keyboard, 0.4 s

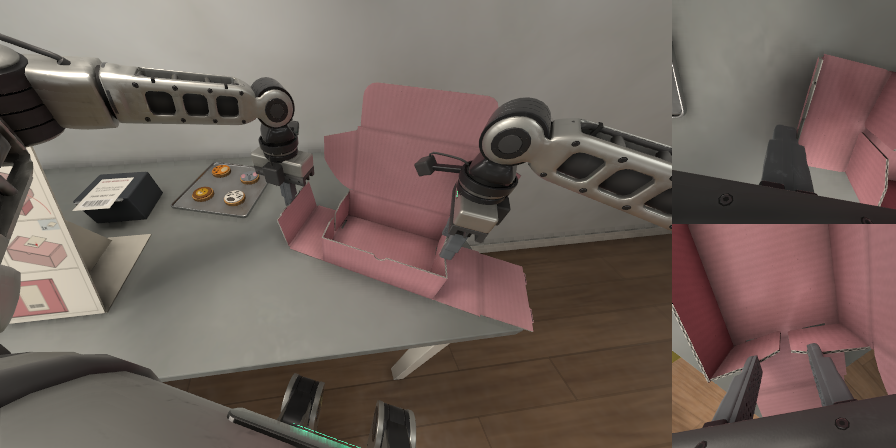R 210 329 257, 1 100 1, 38 -1 92, 45. L -104 342 386, 0 100 0, 92 0 -38, 0. Base. Head 15 48. Camera 419, 0 74 68, 100 0 0

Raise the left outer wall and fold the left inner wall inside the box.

L> d48 r39 s20
